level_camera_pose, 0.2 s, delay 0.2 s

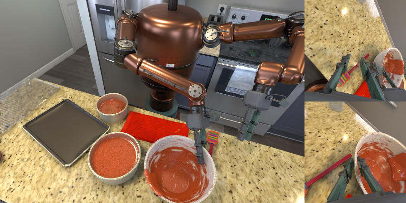R 229 625 326, 11 69 -72, -69 -47 -56, 18. L 405 561 396, -20 82 -53, -86 -41 -31, 37. Camera 712, 3 70 72, 100 -4 0
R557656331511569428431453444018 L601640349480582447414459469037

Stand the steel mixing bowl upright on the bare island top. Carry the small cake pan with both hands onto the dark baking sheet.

R557656331512568428431453445048
